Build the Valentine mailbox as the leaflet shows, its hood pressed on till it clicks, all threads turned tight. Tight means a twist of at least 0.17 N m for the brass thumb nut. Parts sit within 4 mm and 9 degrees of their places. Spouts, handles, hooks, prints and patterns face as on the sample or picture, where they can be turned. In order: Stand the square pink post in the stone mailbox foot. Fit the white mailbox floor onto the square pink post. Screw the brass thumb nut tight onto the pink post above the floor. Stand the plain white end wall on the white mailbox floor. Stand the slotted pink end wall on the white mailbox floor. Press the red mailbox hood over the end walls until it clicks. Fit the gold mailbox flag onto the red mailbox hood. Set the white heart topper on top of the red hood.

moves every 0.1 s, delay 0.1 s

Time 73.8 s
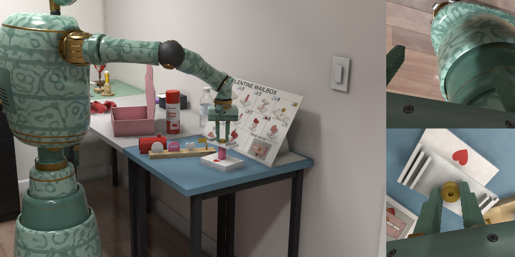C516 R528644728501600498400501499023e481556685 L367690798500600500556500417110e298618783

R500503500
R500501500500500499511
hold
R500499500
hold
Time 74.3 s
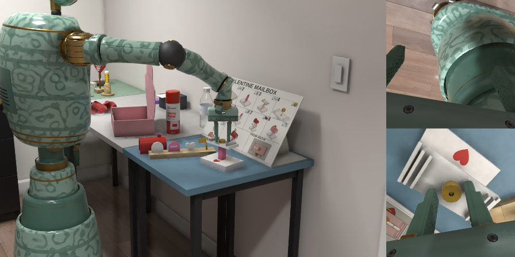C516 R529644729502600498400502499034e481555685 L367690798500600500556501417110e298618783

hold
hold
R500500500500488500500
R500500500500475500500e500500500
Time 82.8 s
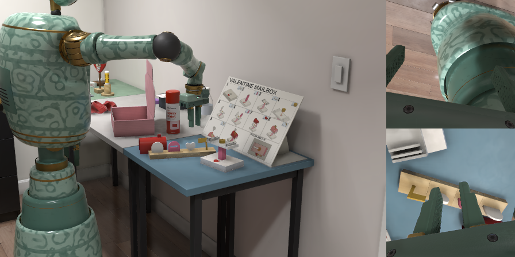C516 R500632739502600500429501429023e478548676 L367690798500600501556501417110e298618783

R464504514500472500500
R464505513500471500500
R464507513500471501500
R465510513500472501500
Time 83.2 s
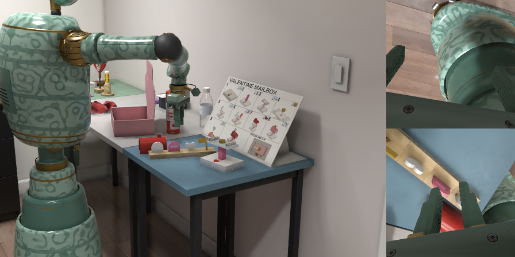C516 R485633744502600500464501407023e479549678 L367690798500600500556501417110e298618783

R466513513500473501500
R467516512500475501500e506506519
R473519510500479500500
R481521508500484500500
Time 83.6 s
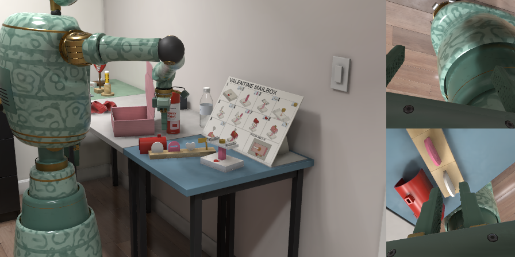C516 R471639750501600500503500400023e481552686 L367690798500600501556501417110e298618783

R489519504500491500500
R496513501
R499507500
hold
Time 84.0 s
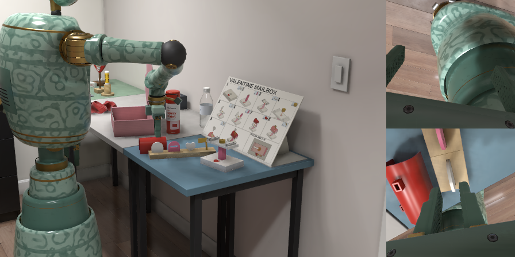C516 R465647752501600500519500402023e482556691 L367690798500600500556500417110e298618783

hold
hold
R500503499
R500507499
R500514500
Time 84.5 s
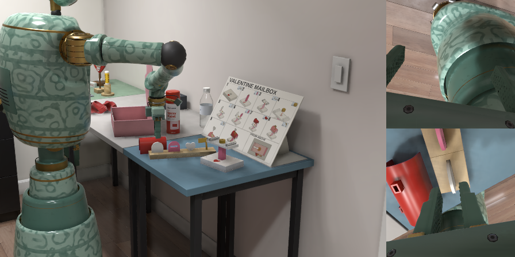C516 R465648752501600500518500402023e482557691 L367690798500600500556500417110e298618783

R500518500
R499518500
R500515500
R500510500
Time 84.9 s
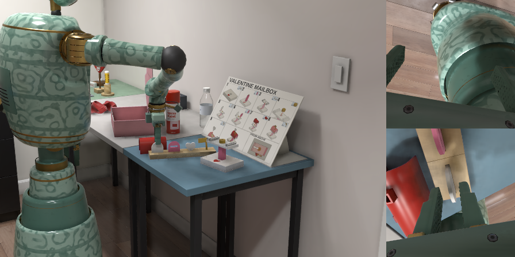C516 R465654751501600500518500402023e482561693 L367690798500600500556500417110e298618783

R500506500
R500502500501500501500
hold
R499499500500500500500
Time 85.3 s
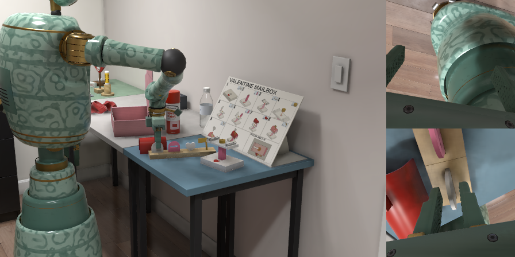C516 R466658752501600500519500402023e482563693 L367690798500600500556500417110e298618783

R499500500500500500477
hold
hold
hold
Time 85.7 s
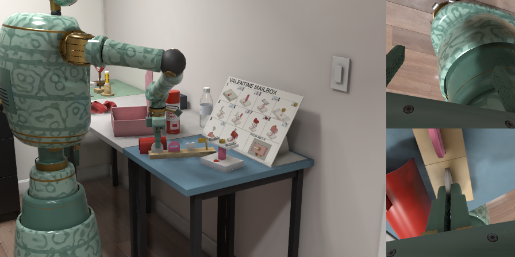C516 R465658752500600501518501402003e482564693 L367690798500600500556500417110e298618783

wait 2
R500495500
R500489500
R500481500
R502474499
